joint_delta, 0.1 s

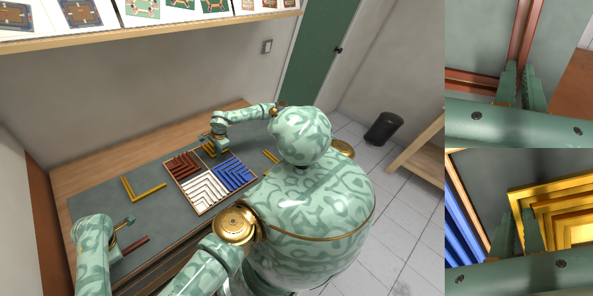R joints 101 14 -91 90 -125 108 131, 503 -17 42, 0 0 -100, 100 1 0, 12. L joints 92 108 -87 118 120 -100 -49, 315 525 31, 0 -1 -100, -100 -1 0, 9. Torso joints 244. Base. Camera -29 414 773, 53 -46 -71, -60 -80 7

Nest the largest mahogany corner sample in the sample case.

R503500501501502503500500 L500502507502506493502491
